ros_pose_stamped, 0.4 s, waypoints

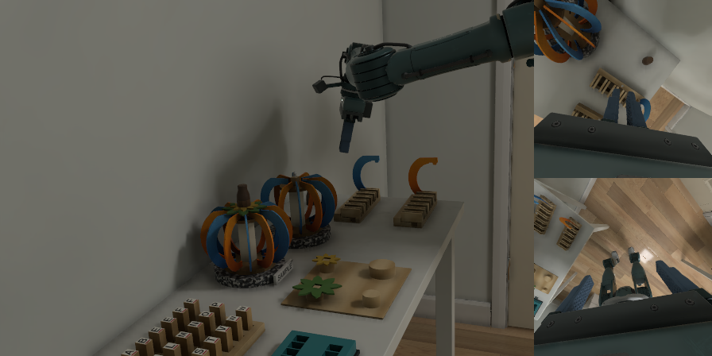R 345 -72 406, 0 0 -100, 0 -100 0, 110. L 562 319 160, 12 19 -97, 86 -51 1, 13. Base. Camera -688 1134 518, 87 -42 -27, -46 -89 -8
right_pose: {position: {x: 0.3452, y: -0.0724, z: 0.4061}, orientation: {x: 1.000, y: 0.000, z: 0.000, w: 0.000}}
right_gripper: {position: 0.1100}
left_pose: {position: {x: 0.5624, y: 0.3186, z: 0.1599}, orientation: {x: -0.864, y: -0.491, z: -0.099, w: 0.053}}
left_gripper: {position: 0.0132}
base: {forward: 0.0000, left: 0.0000, turn_left: 0.000}

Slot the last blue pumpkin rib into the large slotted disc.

right_pose: {position: {x: 0.3452, y: -0.0725, z: 0.4061}, orientation: {x: 1.000, y: 0.000, z: 0.000, w: 0.000}}
left_pose: {position: {x: 0.5986, y: 0.2417, z: 0.1419}, orientation: {x: -0.942, y: -0.319, z: -0.102, w: 0.034}}
